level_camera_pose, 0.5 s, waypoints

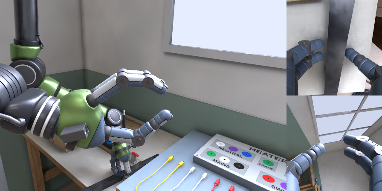R 25 111 285, 96 -25 7, -25 -97 -2, 30, tips 0 -24 146, 12 23 147, -12 23 147. L -71 602 701, 1 100 -1, 63 -2 -78, 34, tips 0 26 146, 12 -25 147, -12 -25 147. Base. Camera 619, 1 34 94, 100 -3 0
R506528321596475507475403498030t500500500i500500500m500500500 L482650425501600499563498422034t500500500i500500500m500500500 B500500500

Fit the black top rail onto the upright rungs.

R506528321597475507475403498030 L483650426500600500563500422023t500492500i500509500m500508500
